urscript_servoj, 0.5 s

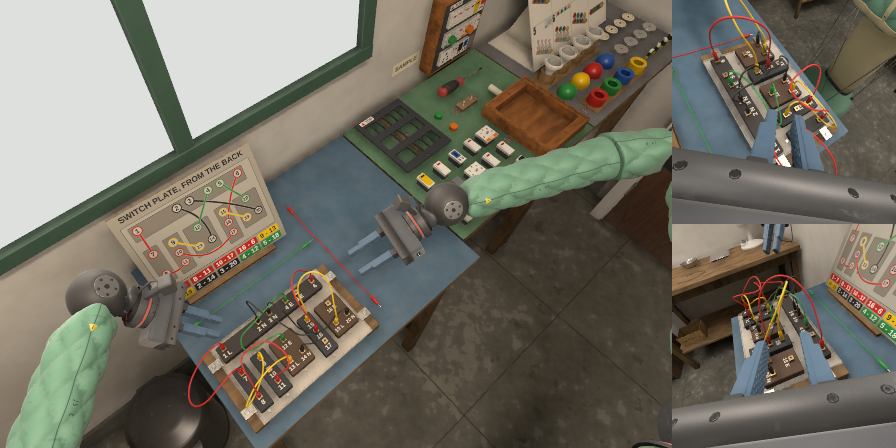R joints 96 61 -103 125 -51 18 -44, 673 -83 179, 22 90 -37, 97 -24 -1, 36. L joints 104 50 -107 92 -33 86 -96, 745 220 190, -50 -56 -66, -74 67 0, 17. Torso joints 582. Base. Camera 394 245 1028, 38 -35 -86, -66 -75 2
servoj([1.6773, 1.0599, -1.8015, 2.1733, -0.8950, 0.3149, -0.7709]) # right
rq_move(171) # right
servoj([1.8067, 0.8661, -1.8676, 1.6060, -0.5712, 1.5060, -1.6836]) # left
rq_move(216) # left
set_torso([0.582])
set_base([0.000, 0.000, 0.0000])

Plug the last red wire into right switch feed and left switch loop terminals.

servoj([2.0565, 0.9694, -2.2013, 2.2489, -1.6006, 0.2218, 0.1127]) # right
servoj([1.8481, 0.7666, -1.8558, 1.5478, -0.6092, 1.5662, -1.6989]) # left
set_base([0.000, 0.000, -0.0006])
